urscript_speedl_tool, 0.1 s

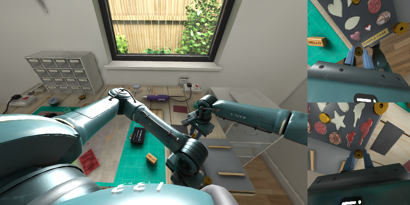R 207 489 322, 0 100 -1, -55 1 83, 25. L 94 489 132, -2 100 1, 68 2 -74, 23. Base. Head 28 40. Camera 545, 0 64 77, 100 0 0

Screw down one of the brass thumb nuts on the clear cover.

speedl(in_tool([0.003, 0.004, 0.001, 0.02, -0.07, 1.92]), a=5) # right
rq_move(217) # right
speedl(in_tool([-0.001, -0.001, 0.000, -0.04, 0.07, 1.93]), a=5) # left
rq_move(222) # left
set_base([0.000, 0.000, 0.00])
set_head([0.00, 0.00])
